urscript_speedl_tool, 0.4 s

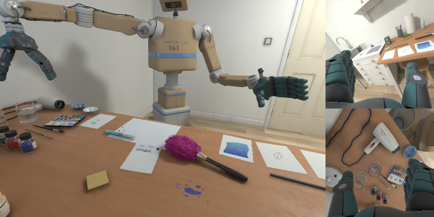R -622 121 740, 0 100 0, 92 0 40, 156, tips 0 -96 181, 43 93 184, 14 93 184, -14 93 184, -43 93 184. L 571 201 731, -1 7 -100, -91 41 4, 156, tips 0 97 180, 43 -93 183, 14 -93 183, -14 -93 183, -43 -93 183. Camera 332, 1 35 94, 100 -2 0

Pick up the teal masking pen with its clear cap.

speedl(in_tool([-0.015, 0.009, 0.008, -0.05, -0.07, 0.00]), a=5) # right
rq_move(4) # right
set_thumb([0.000, 0.010, 0.000]) # right
set_index([0.000, -0.013, 0.000]) # right
set_middle([0.000, -0.013, 0.000]) # right
set_ring([0.000, -0.013, 0.000]) # right
set_little([0.000, -0.013, 0.000]) # right
speedl(in_tool([0.001, -0.001, 0.001, 0.00, 0.00, 0.00]), a=5) # left
rq_move(0) # left
set_thumb([0.000, 0.000, 0.000]) # left
set_index([0.000, 0.000, 0.000]) # left
set_middle([0.000, 0.000, 0.000]) # left
set_ring([0.000, 0.000, 0.000]) # left
set_little([0.000, 0.000, 0.000]) # left
